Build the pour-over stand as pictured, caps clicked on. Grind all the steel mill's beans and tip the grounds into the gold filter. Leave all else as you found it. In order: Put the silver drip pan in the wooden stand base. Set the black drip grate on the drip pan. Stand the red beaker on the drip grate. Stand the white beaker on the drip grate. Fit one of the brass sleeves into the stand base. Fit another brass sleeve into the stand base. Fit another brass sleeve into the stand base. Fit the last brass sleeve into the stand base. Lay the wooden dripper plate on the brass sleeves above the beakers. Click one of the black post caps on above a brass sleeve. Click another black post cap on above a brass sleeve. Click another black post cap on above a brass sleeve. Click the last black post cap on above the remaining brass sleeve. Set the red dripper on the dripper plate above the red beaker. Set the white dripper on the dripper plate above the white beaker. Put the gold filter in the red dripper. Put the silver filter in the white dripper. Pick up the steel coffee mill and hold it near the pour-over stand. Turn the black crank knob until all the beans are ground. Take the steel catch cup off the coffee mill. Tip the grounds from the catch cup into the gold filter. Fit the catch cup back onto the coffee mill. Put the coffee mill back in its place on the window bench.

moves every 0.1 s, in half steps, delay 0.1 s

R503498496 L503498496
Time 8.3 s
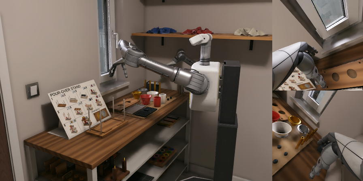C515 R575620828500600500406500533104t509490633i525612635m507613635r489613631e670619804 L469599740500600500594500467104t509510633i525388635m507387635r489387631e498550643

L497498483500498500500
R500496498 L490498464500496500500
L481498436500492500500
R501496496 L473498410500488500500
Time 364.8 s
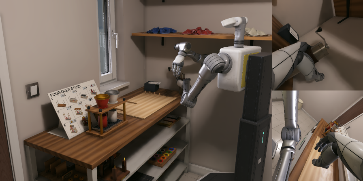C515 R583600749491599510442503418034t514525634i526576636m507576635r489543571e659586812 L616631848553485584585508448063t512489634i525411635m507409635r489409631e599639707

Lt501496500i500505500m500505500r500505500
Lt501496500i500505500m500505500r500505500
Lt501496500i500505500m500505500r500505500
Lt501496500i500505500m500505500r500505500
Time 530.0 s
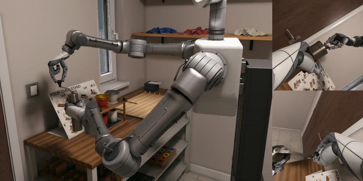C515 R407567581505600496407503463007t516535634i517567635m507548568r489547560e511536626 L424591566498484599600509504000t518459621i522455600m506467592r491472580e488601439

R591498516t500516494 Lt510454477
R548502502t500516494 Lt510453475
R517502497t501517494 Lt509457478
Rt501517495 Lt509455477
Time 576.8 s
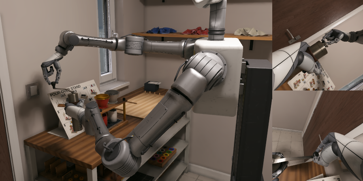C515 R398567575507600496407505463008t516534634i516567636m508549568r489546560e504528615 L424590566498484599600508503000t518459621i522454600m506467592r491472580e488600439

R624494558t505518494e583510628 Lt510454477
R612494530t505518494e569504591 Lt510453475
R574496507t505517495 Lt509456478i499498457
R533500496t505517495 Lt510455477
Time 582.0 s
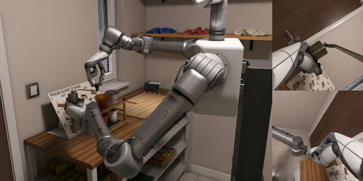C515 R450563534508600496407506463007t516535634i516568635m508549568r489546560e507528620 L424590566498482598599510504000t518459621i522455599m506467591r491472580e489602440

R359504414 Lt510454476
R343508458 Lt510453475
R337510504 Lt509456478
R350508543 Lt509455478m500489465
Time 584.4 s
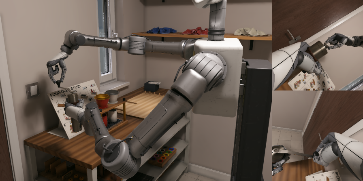C515 R403567579507600496407505463007t516535634i517568635m508549568r489546560e507529619 L424591566498483599600508504000t518459621i522454600m506467591r491472580e488601439

R679490507t504517494e607500620 Lt510454476e503504509
R675490462e589494585 Lt510453475
R655492414 Lt509456478m500489465
R629492381 Lt509455477
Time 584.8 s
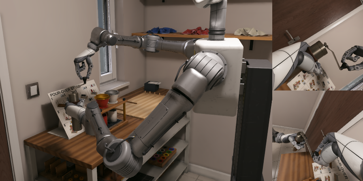C515 R437564583505600496407503463007t516535634i517568635m508549568r489546560e528528645 L424590566498483599599510504000t518459621i522455600m506467591r491472580e489602439

R590492349 Lt510454476
R550494332 Lt510453475
R502496328 Lt509457479
R461498333 Lt509455478
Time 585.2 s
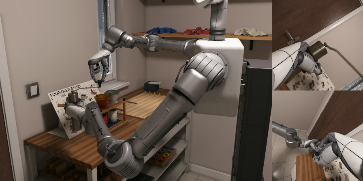C515 R456563550507600496407505463007t516535634i517568635m508549568r489546560e517528634 L424590566498482598599510504000t518459621i522454599m506467592r491472580e489602440

R419500352e405494361 Lt510454476
R385504378e423494362 Lt510453475
R358506420 Lt509456478
R341508460 Lt509455477
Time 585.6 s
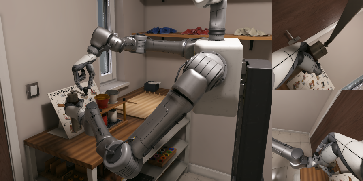C515 R440564523509600497407507463007t516534634i517567635m508549568r489546560e503526612 L424590566498482598599509504000t518459621i522454599m506467592r491472580e489602440

R342508509 Lt510454476
R352510545e480496407 Lt510453475
R380508572e487492427 Lt509457479e491492503
R411504588t504519494i502485495e492494444 Lt509455478
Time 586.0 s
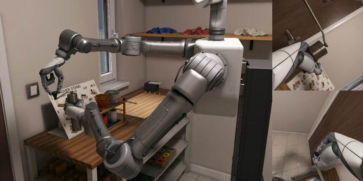C515 R408566521510599496408508462008t516533634i517566635m508549568r489546560e496525588 L423590566498482598600509504000t518459621i522454599m506467592r491472580e489602440

R432504596 Lt510454476
R448504613 Lt510453475
R469506643 Lt509456478r500483471
R496506650 Lt509455477
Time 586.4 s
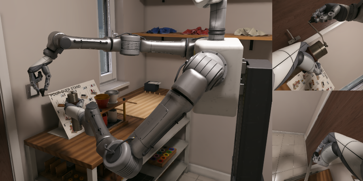C515 R390567543509600495408506462008t516534634i517567635m508549568r489546560e494524577 L424590566498482598600508504000t518459621i522454600m506467591r491472580e489602440

R524502630 Lt510454476
R543500603 Lt510453475
R551498590 Lt509456478i498498457
R567496581 Lt509455478m499489465
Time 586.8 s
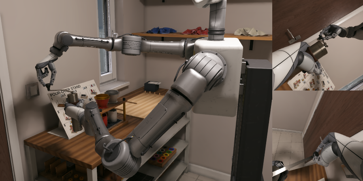C515 R393568568507600496407505463007t516534633i517567635m508549568r489546560e499527603 L424591567498483599600508503000t518459621i522454600m506467591r491472580e488600439

R598494578 Lt510454476
R619494574 Lt510453475
R622496548e579512618 Lt509456478i499498457
R604496520e563502580 Lt509455477
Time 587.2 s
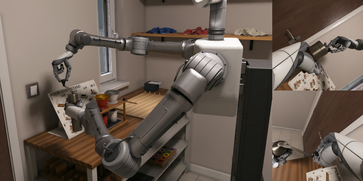C515 R412566584506600496407504463007t516535633i516568635m508549568r489546560e515530631 L424590566498484599600509504000t518459621i522454600m506467591r491472580e488601439

R562498503 Lt510454476
Lt510453475r501483471
R505504493 Lt509457479m500489465
Lt509455478
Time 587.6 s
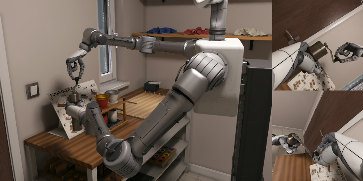C515 R422566586506600496407504463007t516535633i516568635m508549568r489546560e520530637 L424590566498484599599510504000t518459621i522455600m506467591r491472580e488601439

Lt510454477
Lt510453475
Lt509456478
Lt510455477
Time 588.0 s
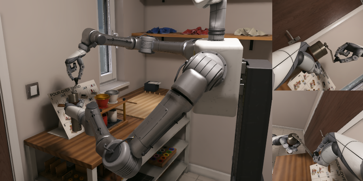C515 R421566585507600496407505463007t516535633i516568635m508549568r489546560e519530637 L424590566498484599599510504000t518459621i522454600m506467591r491472580e488601439

Lt510454476
R521502496 Lt510453475
R556498496 Lt509456479i500498457
R597494483 Lt509455478
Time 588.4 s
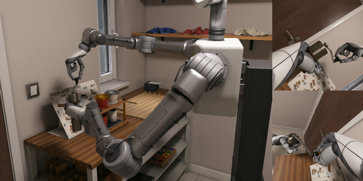C515 R422566585507600496407505463007t516535633i516568635m508549568r489546560e520530637 L424590566498484599599510504000t518459621i522455600m506467591r491472580e488601439

R634490455 Lt510454476
R645490416 Lt510452475
R626490374 Lt509456478
R586492345e454494461 Lt509455477
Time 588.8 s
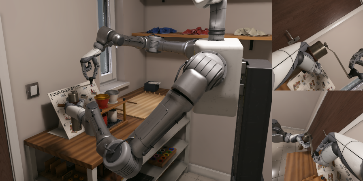C515 R449564574506600496407504463007t516535633i516568635m508549568r489546560e530530646 L425590566498483599599511504000t518459621i522455599m506467591r491472580e489602440

R539494324e415490420 Lt510454476
R495496322e396492388 Lt510453475i499498457
R450498333e395494368 Lt509456478
R414500357 Lt509455478
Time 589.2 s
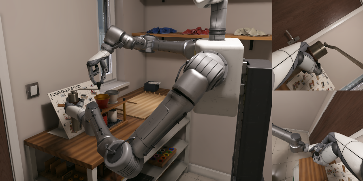C515 R454563543508600496407506463007t516535633i516568635m508549568r489546560e516528632 L424590566498482598599510504000t518459621i522454599m506467591r491472580e489602440

R380504387 Lt510454476
R353506425 Lt510453475
R339508471 Lt509456478
R341508515 Lt509455477
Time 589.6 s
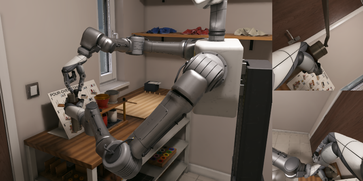C515 R426565518510599497408508463007t516535634i517567635m508549568r489546560e498527597 L424590566498482598600509504000t518459621i522454599m506467591r491472580e489602440

R360508555e481496413 Lt510454476
R381508578e488492421 Lt510453475e497492506
R419504579 Lt509457479
R458504566 Lt509455478
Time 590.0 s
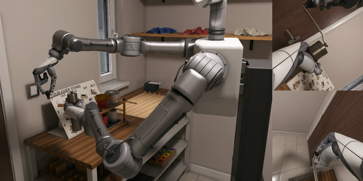C515 R397567528510599496408507463007t516534634i517567635m508549568r489546560e495525581 L423590566498482598600508503000t518459621i522454599m506467591r491472580e489602440

R478500557 Lt510454476
R482500558 Lt510453475
R484502556 Lt509456478
R482502554 Lt509455477
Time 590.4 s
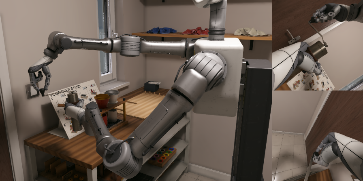C515 R391567539508600496407506463007t516534634i517567635m508549568r489546560e494525579 L424590566498482598600508504000t518459621i522454600m506467591r491472580e489602440

R491500561 Lt510454476
R508500570 Lt510453475
R519500587e506512594 Lt509457478
R523502598e511506589 Lt509455478
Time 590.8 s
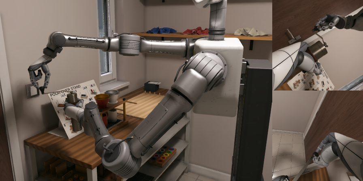C515 R388568552508600496407506463007t516534634i517566635m508549568r489546560e495525582 L424590565499482598600507503000t518459621i522454600m506467591r491472580e488600439

R532502597e517516590 Lt510454477
R552498595 Lt510453475
R574496596 Lt509456478
R599494595 Lt510455477
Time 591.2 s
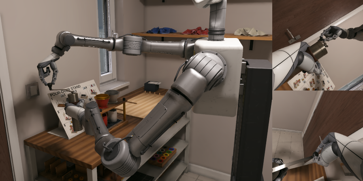C515 R395567572507600496407505463007t516535634i517567635m508549568r489546560e502528609 L424591566498483599600508503000t518459621i522454600m506467591r491472580e488600439

R630494582 Lt510454476
R659492556e602514646 Lt510453475
R676490517e606504624 Lt509456478
R676488472e591498591 Lt509455478
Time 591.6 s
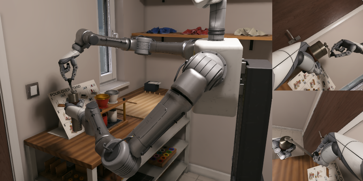C515 R417566585506600496407504463007t516535633i516568635m508549568r489546560e517531634 L424590566498484599600509504000t518459621i522454600m506467591r491472580e488601439

R660490425 Lt510454476
R632490385 Lt510453475
R599492351 Lt509456478
R560494332 Lt509455477
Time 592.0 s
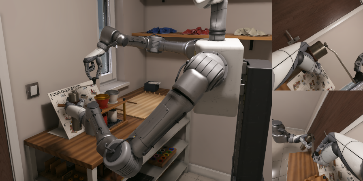C515 R449563573506600496407504463007t516535633i516568635m508549568r489546560e530530647 L424590566498483599599511504000t518459621i522454599m506467591r491472580e489602439

R513496326 Lt510454476
R469498330 Lt510453475
R426500345e402492363 Lt509457479
R390502373e420492364 Lt509455478
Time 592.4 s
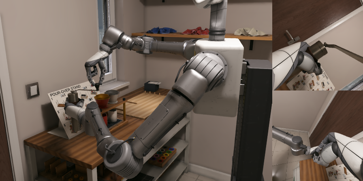C515 R451563534508600496407506463007t516535633i517567635m508549568r489546560e507529621 L424590566498482598599510504000t518459621i522454599m506467591r491472580e489602440

R361506411e438496369 Lt510454476
R344508454 Lt510453475
R333510501 Lt509456478
R344510542e479492403 Lt509455477
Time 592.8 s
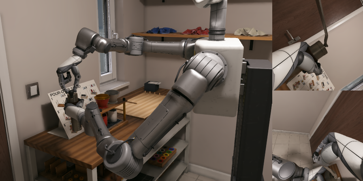C515 R425565518510599497408508463007t516535634i517567635m508549568r489546560e498527600 L424590565498482598599509504000t518459621i522454599m506467591r491472580e489602440

R375508573e487486427 Lt510454476
R400504592 Lt510453475
R429504591 Lt509457479
R462504577 Lt509455478
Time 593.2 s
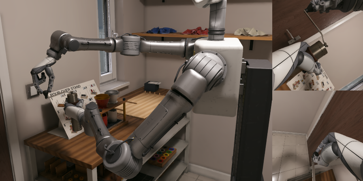C515 R397567529509599496408507462007t516534634i517567635m508549568r489546560e495525582 L423590566498482598600508503000t518459621i522454600m506467591r491472580e489602440

R482502566 Lt510454476
R490500565 Lt510453475
R492502566 Lt509456478
R493504564e497488435 Lt509455477
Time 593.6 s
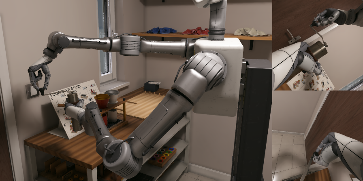C515 R390567543508600495407506463007t516535634i517567635m508549568r489546560e494524578 L424590566498482598600508503000t518459621i522454600m506467591r491472580e489601440

R500502559e502492478 Lt510454476m499489465
R515498553e503508562 Lt510453475e499502506
R526498561e510522605 Lt509457478
R529502566e512518583 Lt509455478r501483472
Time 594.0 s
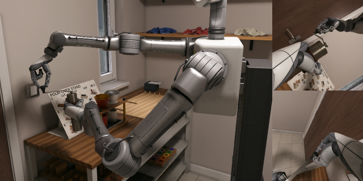C515 R388568555508600496407506463007t516534634i517566635m508549568r489546560e495525585 L424590565499483598600507503000t518459621i522454600m506467591r491472580e488600439

R526498561 Lt510454477
R525500553 Lt510453475
R529500554 Lt509456478
R557498571 Lt510455477
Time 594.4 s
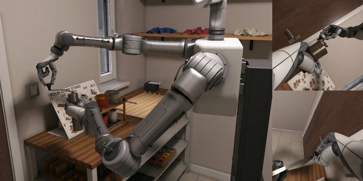C515 R392567567507600496407505463007t516535633i517567635m508549568r489546560e498526600 L424590567498483599600508503000t518459621i522454600m506467591r491472580e488600439

R588498591 Lt510454476
R620496592e582518655 Lt510453475
R650492569e601508650 Lt509456478
R671490530e609504633 Lt509455477m500489465
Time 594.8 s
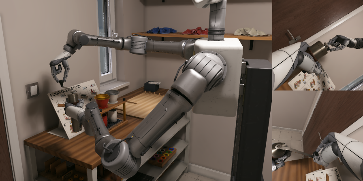C515 R406567581506600496407504463006t516535633i516568635m508549568r489546560e509528624 L424591566498484599600508504000t518459621i522454600m506467591r491472580e488600439

R678488483e600498603 Lt510454476e506504511
R666488436 Lt510453475
R645494394 Lt509457479
R610492363 Lt509455478
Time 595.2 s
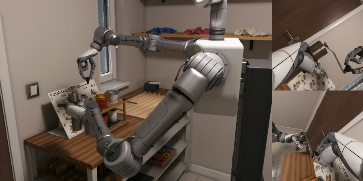C515 R444564578505600496407503463006t516535633i516568635m508549568r489546560e531528647 L424590566498483599599511504000t518459621i522454600m506467591r491472580e489602440

R571494340 Lt510454476
R528496328 Lt510453475
R482498326e395492384 Lt509456478
R439500339 Lt509455477e490490500
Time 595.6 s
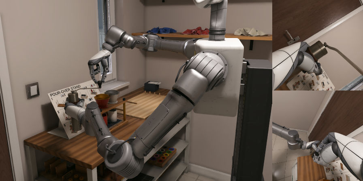C515 R455563545507600496407505463006t516535633i517567635m508549568r489546560e515526631 L424590566498482598599510504000t518459621i522454599m506467591r491472580e490602440

R400502363 Lt510454476
R370504398 Lt510453475
R346506440 Lt509457479r500483471
R340508486 Lt509455478
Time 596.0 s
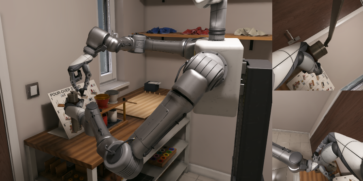C515 R432564519509600497408507463007t516535634i517567635m508549568r489546560e499526602 L424590565498482598599509504000t518459621i522454599m506467591r491472580e489602440

R349510528 Lt510454476
R366510560e483490414 Lt510453475
R399506580 Lt509456478
R423502590 Lt509455477
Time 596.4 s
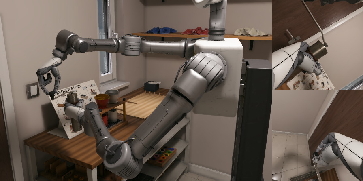C515 R404566523510599496408508462007t516534634i517566635m508549568r489546560e495525586 L423590566498481598600508503000t518459621i522454599m506467591r491472580e489602440

R439504595 Lt510454476
R458506621 Lt510453475
R480506649 Lt509457478
R506504647 Lt509455478
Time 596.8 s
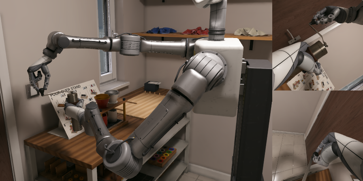C515 R389567546508600495407506463007t516535634i517567635m508549568r489546560e494524578 L424590566498482598600508503000t518459621i522454600m506467591r491472580e489602440

R532502619 Lt510454477
R548500596 Lt510453475
R554498587 Lt509456478
R575496580 Lt510455477
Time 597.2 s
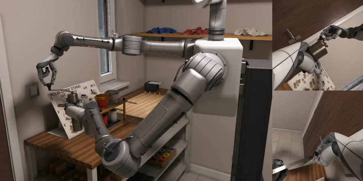C515 R392568568507600496407505463006t516535633i517567635m508549568r489546560e498527598 L424591567498483599600507503000t518459621i522454600m506467591r491472580e488601439

R606494578e574512647 Lt510454476
R622496568e585512641 Lt510453475
R619496539e575510605 Lt509456478
R591498514 Lt509455478r501483472
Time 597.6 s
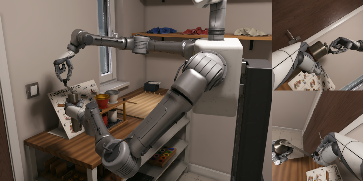C515 R410566583506600496407504463006t516536633i516568635m508549568r489546560e512529628 L424590566498484599600509504000t518459621i522454600m506467591r491472580e488601439

R551500499 Lt510454476
Lt510453475
Lt509456478
Lt509455477
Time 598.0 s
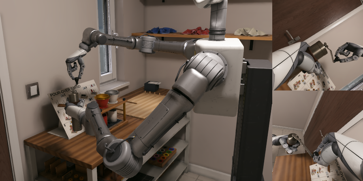C515 R421565585507600496407505463006t516536633i516568635m508549568r489546560e519530637 L424590566498484599599510504000t518459621i522454600m506467591r491472580e489601439

Rt502517495i503483495 Lt510454476
Rt502517495 Lt510453475
Rt502517494 Lt509457479
Rt502517494 Lt509455478
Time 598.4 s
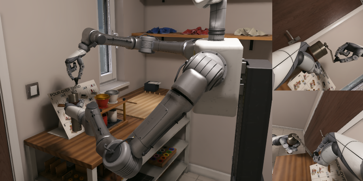C515 R421565585507600496407505463006t516536634i517568635m508549568r489546560e519530637 L424590566498484599599510504000t518459621i522454600m506467591r491472580e489601439

Rt502517494 Lt510454477
Rt501511497i501488497 Lt510453475
Rt500503499i500497499 Lt509456478
R509504497t500499500i501500500 Lt510455477
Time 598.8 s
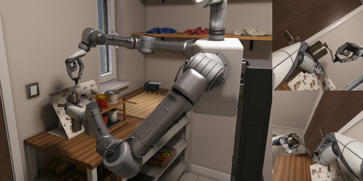C515 R421565585507600496407505463007t516536634i516568635m508549568r489546560e519530637 L424590566498484599599510504000t518459621i522454600m506467591r491472580e489601439

Ri500501500 Lt510454476
Rt500499500 Lt510453475
Rt500499500i500500499 Lt509456478
Rt499497500i500502500 Lt509455478
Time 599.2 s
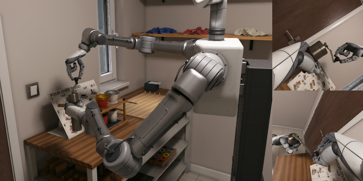C515 R421566585507600496407505463010t516534634i516571636m508549568r489546560e519530637 L424590566498484599599510504000t518459621i522454600m506467591r491472580e488601439

Rt499493500i500504500m500499504r500498504 Lt510454477
Ri500504500m499499506r500497507 Lt510453475
Rm499500506r500498508 Lt509456478
Ri500499500m499500507r500499506 Lt510455477
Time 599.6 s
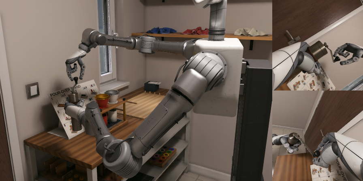C515 R422566585508600496407506463018t515527634i516576635m507547573r489544565e519530637 L424590566497483599599510504000t518459621i522454600m506467592r491472580e489602440

R500496498i500499500r500500504 Lt510454476
R496496497t500502501i500498500m500499505r500500503 Lt510453475
Rt501504501i500495500m500500503 Lt509456478
Lt509455478
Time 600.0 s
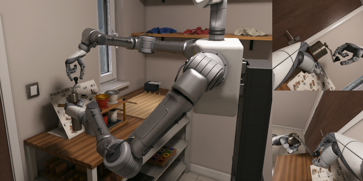C515 R421566585508600496407506463018t515527634i516575636m506547579r489543571e519530636 L424590566497483598599510505000t518459621i522454600m506467592r491472580e489602440

R504498499t501505500i500495500 Lt510454476
Rt501505500i500495500 Lt510453475
Rt501505500i500494500 Lt509456478
Rt500504499i500495499 Lt509455477
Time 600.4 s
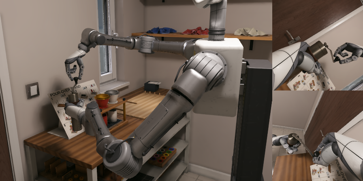C515 R421566585508600496407506463011t515532635i517570636m507547580r489543571e519530636 L424590566497483598599510505000t518459621i522454600m506467592r491472580e489602440

Rt501511496i502489496m500500497r500500497 Lt510454476
Rt502518494i503482494 Lt510453475
Rt502519494i503482494m500500496r500500497 Lt509457479
Rt501519494i502482494m500500497r500500497 Lt509455478
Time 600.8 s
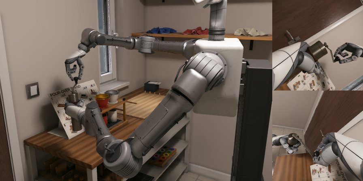C515 R421566585508600496407506463008t516533634i517568635m507547578r489543569e519530636 L424590566497483598599510504000t518459621i522454600m506467592r491472580e489602440

Rt501518494m500500497r500500497 Lt510454476
Rt502518494m500500497r500500497 Lt510453475m499489465
Rt501518494i503482494m500500497r500501497 Lt509456478
Rt501518494m500500497r500501497 Lt509455477
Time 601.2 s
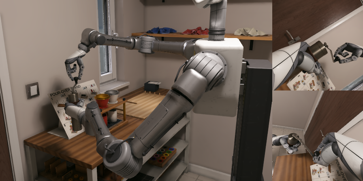C515 R421566585508600496407506463008t516534634i516568635m507548574r489543565e519530636 L424590566497483598599510505000t518459621i522454600m506467592r491472580e489602440

Rt501518494m500500497r500501497 Lt510454476
Rt501518495m500500497 Lt510453475
R514496498t501518495m500500497r500501498 Lt509457479
R545496500t501518494m500501497 Lt509455478m500489465
